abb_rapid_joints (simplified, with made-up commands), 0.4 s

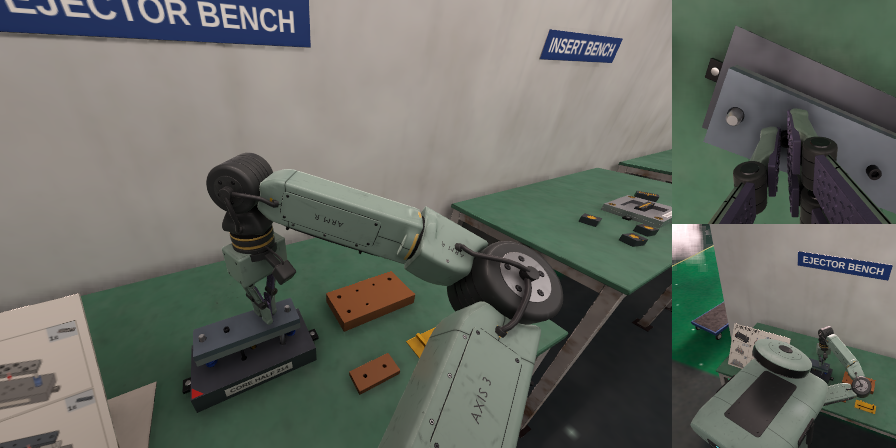R joints 61 105 -64 118 -64 105 -149, 598 9 128, 0 0 -100, -54 84 0, 4. Torso joints 590. Base. Camera 243 -25 496, 84 -24 -49, -27 -96 0
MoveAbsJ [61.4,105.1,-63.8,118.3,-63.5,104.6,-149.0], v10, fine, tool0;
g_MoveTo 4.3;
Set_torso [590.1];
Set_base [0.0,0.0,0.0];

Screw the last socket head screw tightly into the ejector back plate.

MoveAbsJ [65.2,112.3,-67.4,118.6,-59.5,97.5,-111.3], v80, fine, tool0;
g_MoveTo 0.1;
Set_base [0.1,0.0,0.0];
